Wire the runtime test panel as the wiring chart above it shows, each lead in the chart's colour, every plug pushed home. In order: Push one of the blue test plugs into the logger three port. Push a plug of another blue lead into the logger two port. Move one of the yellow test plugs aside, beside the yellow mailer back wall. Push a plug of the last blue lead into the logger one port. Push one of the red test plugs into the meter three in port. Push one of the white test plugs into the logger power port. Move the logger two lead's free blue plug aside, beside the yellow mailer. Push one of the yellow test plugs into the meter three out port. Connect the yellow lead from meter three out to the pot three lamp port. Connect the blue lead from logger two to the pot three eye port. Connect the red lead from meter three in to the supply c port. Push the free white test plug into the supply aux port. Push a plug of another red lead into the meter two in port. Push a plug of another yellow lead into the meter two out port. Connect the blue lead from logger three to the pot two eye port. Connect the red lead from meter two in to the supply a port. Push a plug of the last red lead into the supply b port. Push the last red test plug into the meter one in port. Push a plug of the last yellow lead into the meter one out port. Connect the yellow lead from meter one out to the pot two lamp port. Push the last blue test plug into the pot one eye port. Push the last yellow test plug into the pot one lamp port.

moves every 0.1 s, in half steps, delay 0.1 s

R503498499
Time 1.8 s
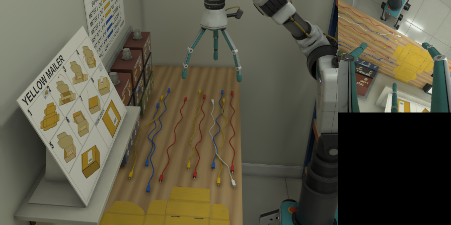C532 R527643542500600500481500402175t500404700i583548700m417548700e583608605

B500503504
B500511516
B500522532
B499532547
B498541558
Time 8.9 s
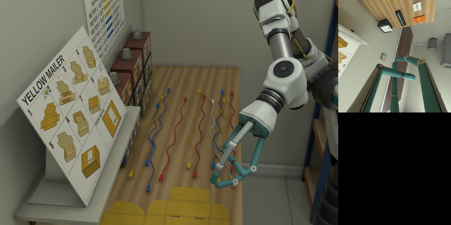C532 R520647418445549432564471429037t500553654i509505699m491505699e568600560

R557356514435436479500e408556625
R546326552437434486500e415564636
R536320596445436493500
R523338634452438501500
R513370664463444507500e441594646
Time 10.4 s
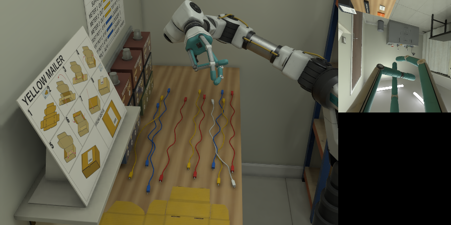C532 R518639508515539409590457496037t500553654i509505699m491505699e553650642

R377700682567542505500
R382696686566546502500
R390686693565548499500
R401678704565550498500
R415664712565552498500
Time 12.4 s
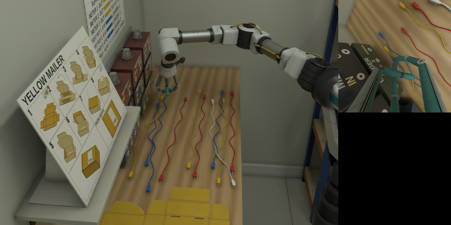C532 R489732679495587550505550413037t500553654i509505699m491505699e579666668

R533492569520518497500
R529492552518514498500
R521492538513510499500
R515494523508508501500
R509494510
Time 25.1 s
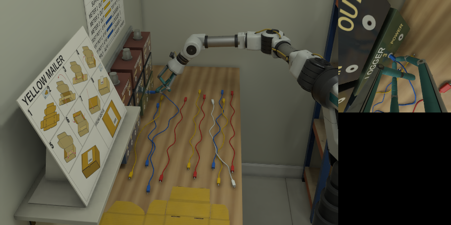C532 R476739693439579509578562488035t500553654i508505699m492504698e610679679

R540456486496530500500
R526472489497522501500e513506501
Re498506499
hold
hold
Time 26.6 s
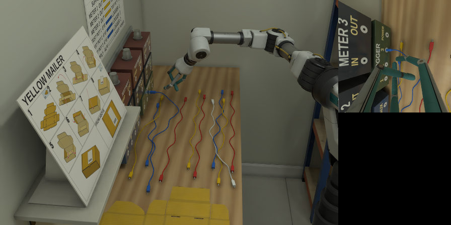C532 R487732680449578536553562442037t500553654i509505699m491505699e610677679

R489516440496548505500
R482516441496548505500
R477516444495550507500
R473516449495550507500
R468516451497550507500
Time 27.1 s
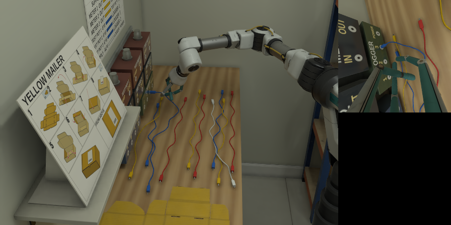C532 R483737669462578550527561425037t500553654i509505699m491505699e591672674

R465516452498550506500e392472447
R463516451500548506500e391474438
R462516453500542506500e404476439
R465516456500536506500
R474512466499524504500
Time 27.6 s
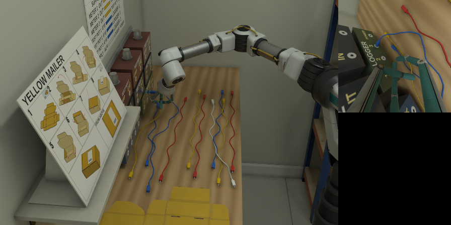C532 R476741660476577559498561420037t500553654i509505699m491505699e570666661

R485506479499514502500
hold
hold
R503496499
hold
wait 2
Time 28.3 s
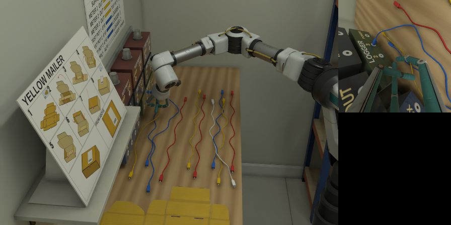C532 R474742658480577560493560420037t500553654i509505699m491505699e565666658

hold
R502496501
hold
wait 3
R505516530499504502500
R506536560499510502500
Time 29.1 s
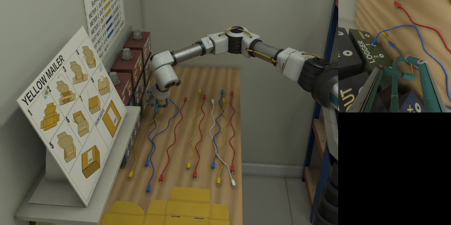C532 R474742659480577560493560420037t500553654i509505699m491505699e565666658

R508554589500514500500
R507556591502516501500
R506554567
R506548539
R505532515
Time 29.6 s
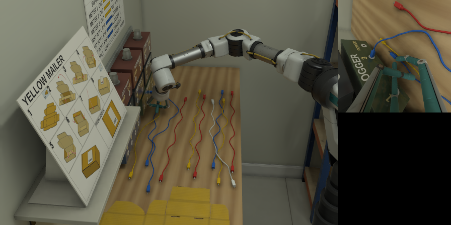C532 R475754675485577562486561422037t500553654i509505699m491505699e567671660

R503518503
Ri502503502
Rm499501500
hold
Rm500502500
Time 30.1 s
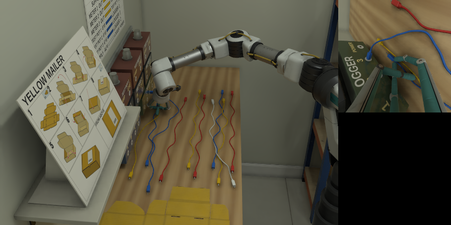C532 R476756675485577562485560422035t500553654i507501697m490505699e567671659

Ri504506503
Ri505510505
Ri480496492m512494495
Ri478497491m518490492
Ri478499491
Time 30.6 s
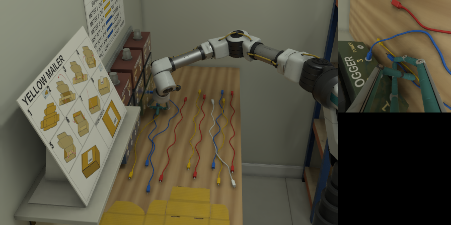C532 R475757675485577562485560422031t500553654i503498696m490503698e567671659

Ri477501490
Ri476502490
hold
hold
Rm519495493
hold
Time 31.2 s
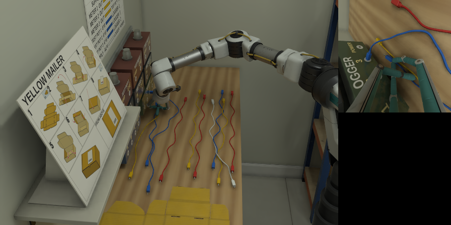C532 R475757675485577562485561422032t500553654i502497695m490501698e567671660

hold
R503476499
R503456499500498500500
R504442500500488500500
R507442498499476497500
R511450498500466496500
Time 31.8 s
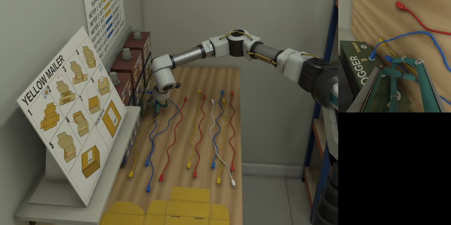C532 R475750675481577561490560421031t500553654i501498695m490502698e570670662

R513458499500458494500
R519464501503454493500
R521468502503452493500
R525470501502452494500
R529474498502454494500
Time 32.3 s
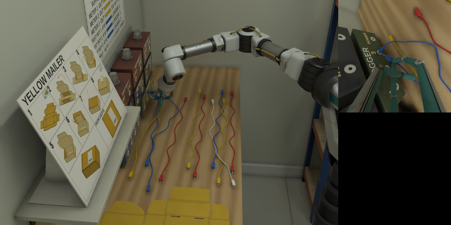C532 R478742675467578553519561423031t500553654i501498695m490502698e584671670

R532478500504454495500
R535482499504452495500
R536486501504452495500
R538486502505452493500e582524521
R538490502505454493500e577530517
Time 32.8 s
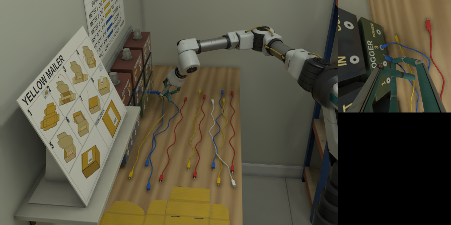C532 R483739675454578543544562434031t500553654i501498695m490502698e601674677

R537490499504452495500
R537494499506452496500
R533496502505452498500
R517502505505452498500
R499508508505452498500
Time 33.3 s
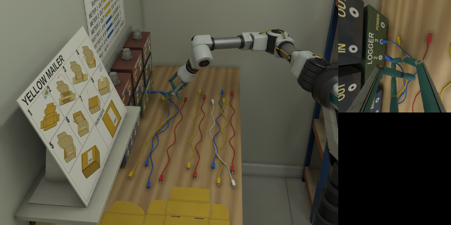C532 R489739674445578528565562456031t500553654i501498695m490502698e616680680

R484510509507452498500
R476510508507454498500
R471510508507460498500
R472512506504466500500
R475510503503476499500
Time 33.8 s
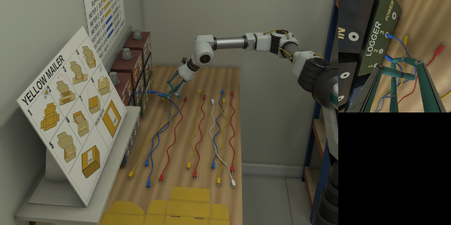C532 R484742675439579512577562484031t500553654i501498695m489502698e617679680

R485504500502486501500
R494500500
hold
hold
hold
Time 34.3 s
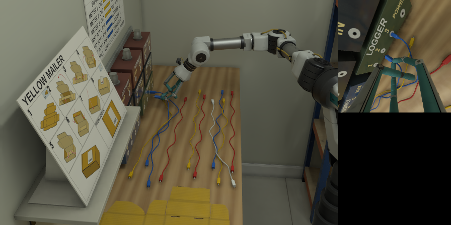C532 R482743676439579509578562489031t500553654i501499695m489502698e615679680

hold
hold
R501496496
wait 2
R487514499
R476530501
R474534501
R483522500
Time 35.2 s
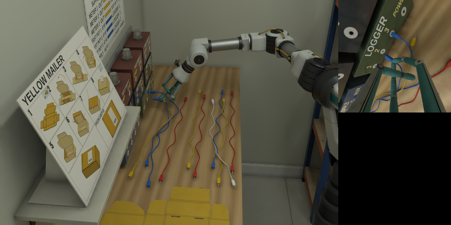C532 R478748676439579509578562489031t500553654i501499695m489502698e611678679

R496506500500500500500
R501498498
hold
hold
R506492500
R507488503498500499500
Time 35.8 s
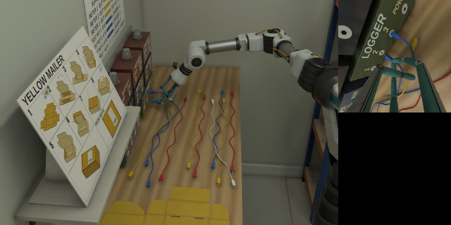C532 R477748676439579509578562489031t500553654i501499695m489502698e610678679

R501492503
R493498502
R486502497
R486502497
R489494496
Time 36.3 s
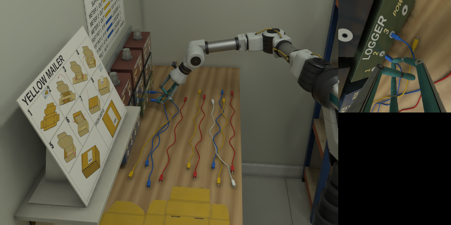C532 R476748677439579508578561489031t500553654i501499695m489502698e608677679

R492488499
R490482498
R490480498
R489478496
R491478496
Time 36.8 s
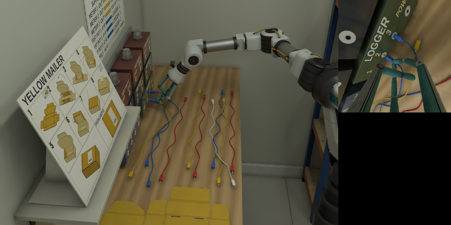C532 R474747677440580508579561489034t500553654i500503695m488506699e607677678

hold
hold
hold
hold
R490492498
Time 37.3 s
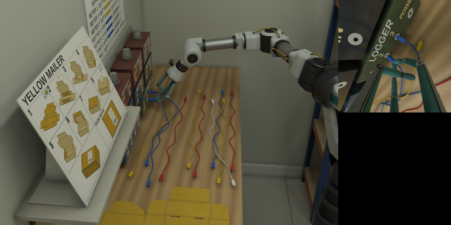C532 R473745677440579508579561489034t500553654i500503695m488505699e606677678

R483488500
R474484501
R467482502
R465482501
R467484502
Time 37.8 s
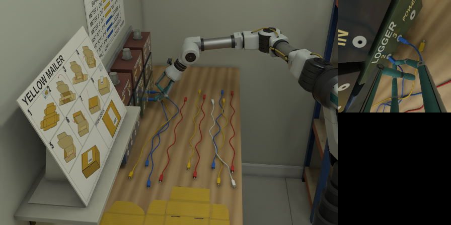C532 R471743677440580508579560489040t500553654i499510696m487509700e603676677

hold
R483494500
R501504496
R517512494
R519512495
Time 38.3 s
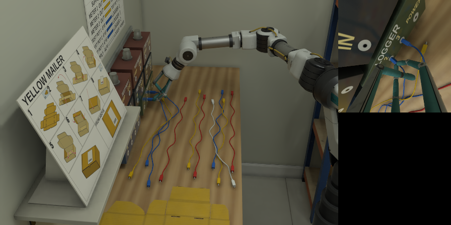C532 R470743677440580508579560489041t500553654i499512696m487511699e603676677

Ri479492490m521490493
Ri478498491m520496494
R501498496
hold
hold
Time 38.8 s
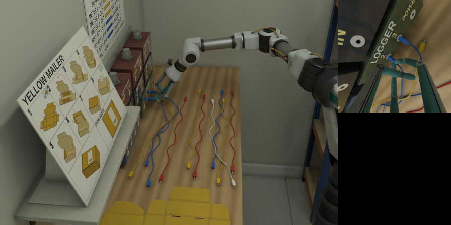C532 R472745677439579508578561489034t500553654i500505696m488504699e605676678

Ri511507503m505503501
Ri514508504m507504501
Ri515509504m509504501
Rm510503500
Ri498498499m509501498
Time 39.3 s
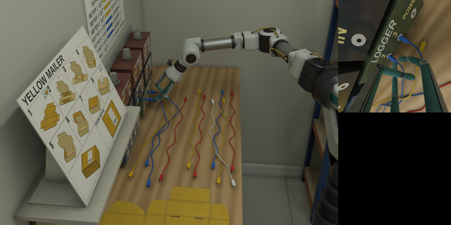C532 R471744676439579508578561489043t500553654i514514700m491507701e605676678

Ri493496498m508499497
Ri492495498m504499496
Rm500499497
Rm498498497
Ri496498499m498498498
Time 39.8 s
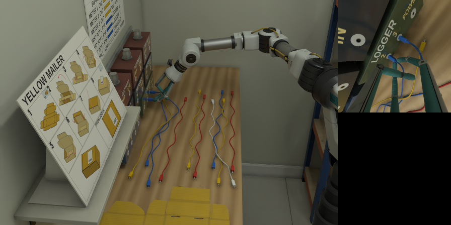C532 R471745677439579508578561489038t500553654i507509698m490505698e605676678

Ri498499500m500499500
Ri499500500m502500502
Rm505500503
Rm509500502
Rm509501502
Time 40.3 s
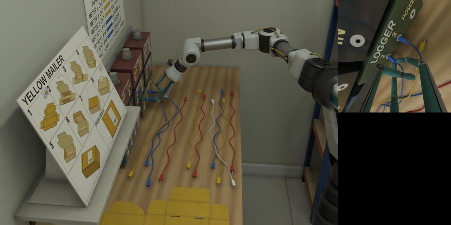C532 R472745677439579508578561489037t500553654i506509698m490505701e605676678

Ri500500499m510501499
R506490500m509501497e503506499
R515474500i498499498m505502497e513510501
R534452496502498501500i497499498m499503497e532516506
R557430486502492501500i498500500m496503498
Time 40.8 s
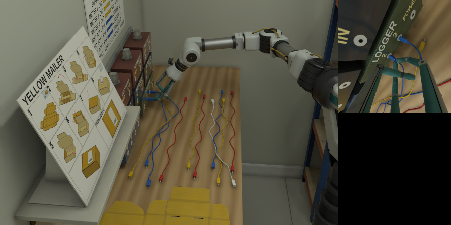C532 R473741677439579508578561489036t500553654i506508697m494508700e607678678

R567428462502484501500i501500501m495499498
R554448444502482501500i503499502m498497500
R529472453i503498502
R510490474501494498500i503498502m501498501
hold
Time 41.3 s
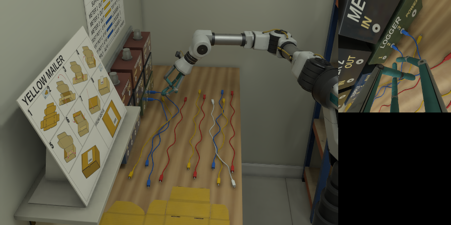C532 R482732669438578503578562497038t500553654i509507699m490506699e616680680

hold
Ri500499500
R504496489500498500500
R506496462500492500500
R509496433502486501500
R510496414502484501500
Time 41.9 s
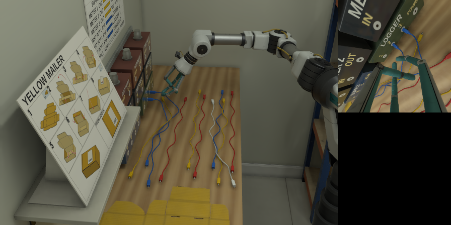C532 R483732664439579501579561500037t500553654i509506700m490505699e615679680

R508498402502482501500
R504502390500478500500
R498504379500476500500
R493506370502474501500
R489504369502474501500
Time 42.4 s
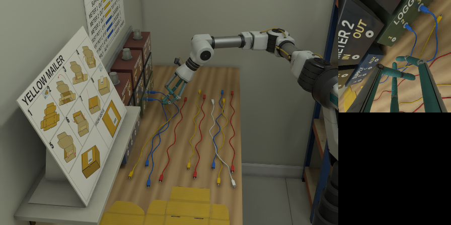C532 R483733641439579493578562513037t500553654i509506699m490505699e610677679

R489502369502474501500
R487500368502474501500
R485500368502474501500
R483504369502474501500
R480506370502474501500
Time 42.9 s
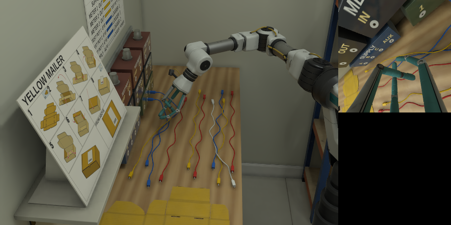C532 R479734612441579483574562528037t500553654i509506699m490505699e596673675

R479510372502474501500e414480467
R475514372502474501500e412474461
R472518373502474501500e412476455
R471524375501476503500e411482448
R470526379501476503500
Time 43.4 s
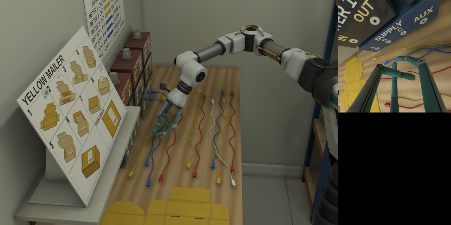C532 R474737588444579474568561541037t500553654i509505699m490505699e577668666

R473526388499480502500
R476520407499484502500
R485514438500490500500
R494504466
hold
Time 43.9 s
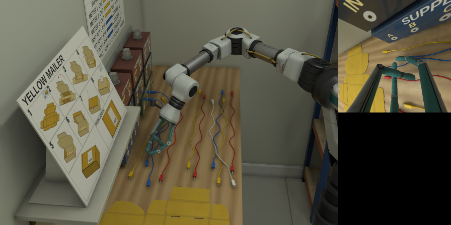C532 R469743568447579468562561549037t500553654i509505699m490505699e564667657

hold
hold
Ri502501500m499501500
hold
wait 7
R484510487504488506500
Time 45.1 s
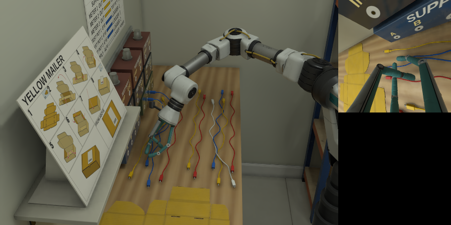C532 R469743567448579468562561549040t500553654i511507700m489506699e564667657

R465522474507476509500
R450532463511468511500
R446536462513466511500
R446534462512466513500e458520458
R450536463512466513500e462524459
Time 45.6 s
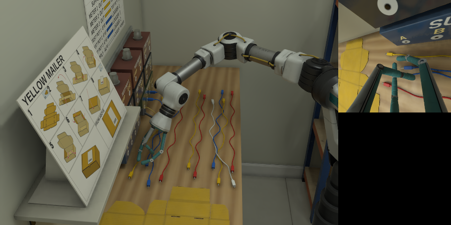C532 R459749560450578463546561565040t500553654i511507700m489506699e556670650

R462538472506476511500e470524467
R477540482
R492530493
R500516496
Rm497503502
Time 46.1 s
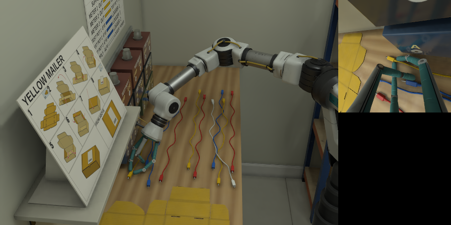C532 R454756556450576459536561571038t500553654i511506700m491503698e552673645

Rm495507503
Rm492510504
Rm490513505
R503506499m489516505
Rm488517505
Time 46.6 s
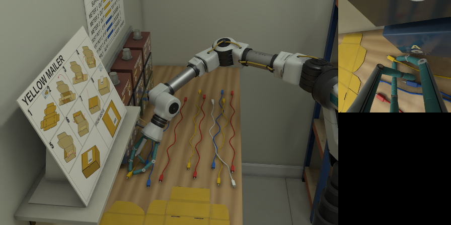C532 R453755556450576459535561571039t500553654i511506699m490505699e552674645

R504508500503500499500i483490493m503502501
Rm519491492
Ri485491493
Ri481493491
Ri479497491m514497494
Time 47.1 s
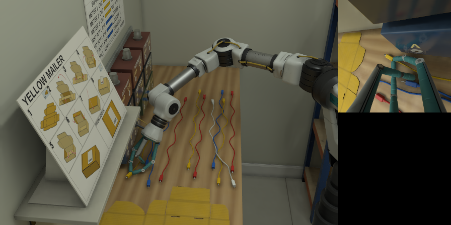C532 R454757557450577460536560571031t500553654i506496696m494499697e552674645

hold
Ri479499492m515497494
Ri480499492m516496494
hold
hold
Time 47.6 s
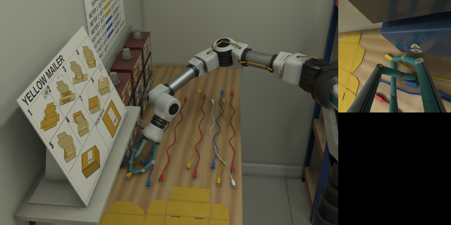C532 R454757557450577460536560571031t500553654i505496696m494498697e552674645

R503478497
R502454494
R502426479
R502414458
R503424422
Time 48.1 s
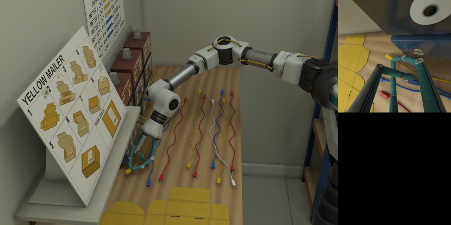C532 R454747554450577460536560571031t500553654i505497696m494498697e551670644

R502446391
R503468372e449476422
R501478365e447478411
R501484365e449482405
R502486363e451490399
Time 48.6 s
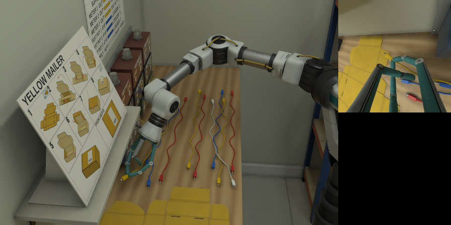C532 R453740526450577460536560571031t500553654i504497696m494497697e541664628

R504490364500496500500e458492400
R509490366499492502500
R526494373499488502500
R548498381499486502500
R576512403500484500500
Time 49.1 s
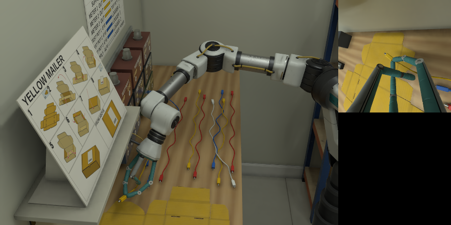C532 R457739502453577457531560573031t500553654i504497696m494497697e534663609

R593526427500484500500
R584548455500484500500
R559568476500486500500
R530574488500490500500e496538494
R515566495e496536494
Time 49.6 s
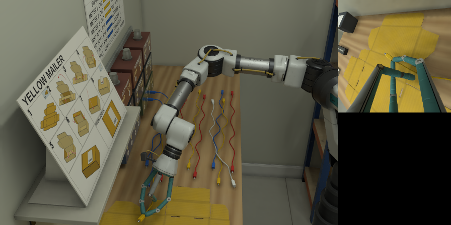C532 R471751491458577452523560576031t500553654i504497696m494497697e533666605

R505542498500496500500e498524495
R504524500
hold
R503502499
hold
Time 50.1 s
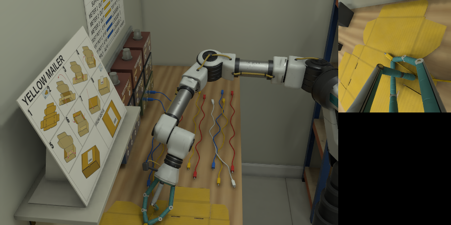C532 R472756491458577452522560577031t500553654i504497696m494497697e532669604

hold
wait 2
R502500501
hold
hold
Ri511507503m494504500
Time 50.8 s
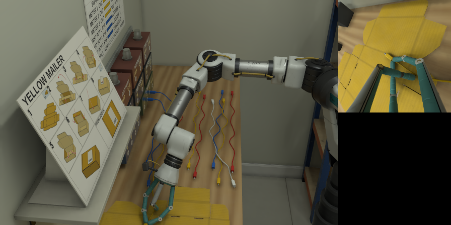C532 R471756491458577452522560577031t500553654i504497696m493497696e532669604

Ri515509504m491506500
Ri515509504m491506499
Ri507504502m494505501
Ri498499500m496504503
Ri491496498m502502503
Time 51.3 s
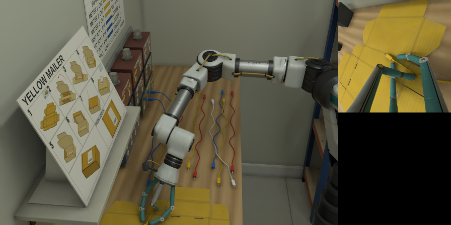C532 R471756491458577452522560577043t500553654i517505699m487501695e532669604

Ri487494497m507500503
Ri495497499m509499502
Ri501500500m508500502
Rm504501501
Rm499503500
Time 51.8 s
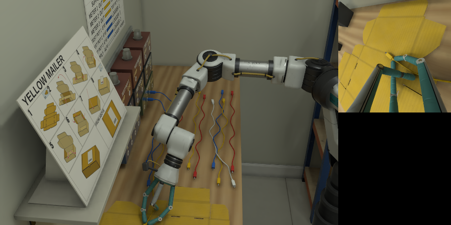C532 R472756491458577452522560577033t500553654i511500698m495498699e532669604

Rm493505498
Rm492504498
Rm491503498
Ri500501500m489503500
Rm490502502
